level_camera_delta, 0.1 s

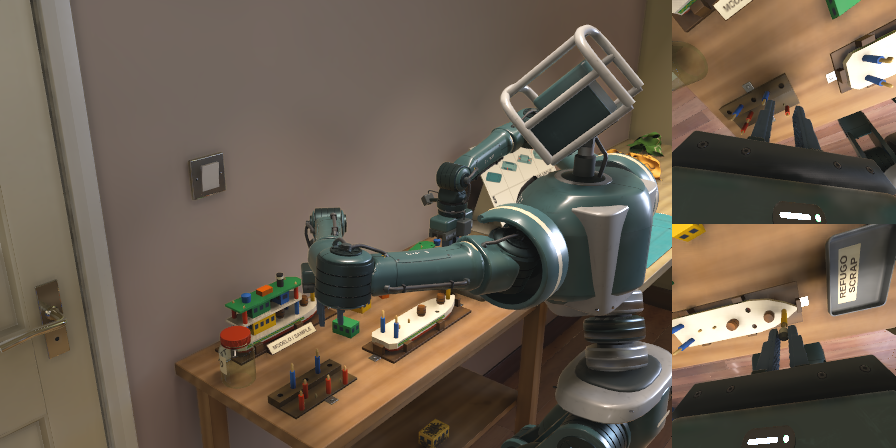R 255 679 1500, 0 100 0, 68 0 73, 13. L -26 689 1249, 0 100 0, 99 0 12, 26. Base. Camera 817, -1 36 93, 100 2 0

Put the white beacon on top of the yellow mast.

R500500500500500500488 L475513478499507501500 B500500500
